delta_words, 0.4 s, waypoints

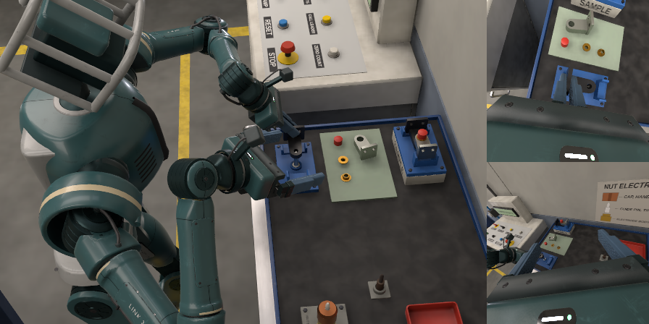R 34 819 715, 76 40 51, 55 1 -83, 110. L 46 1085 1034, 58 81 2, 5 -1 -100, 7. Base. Camera 1173, -5 75 65, 100 7 0

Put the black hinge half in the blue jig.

R right 0 L down 29 tipaway 0 close 7
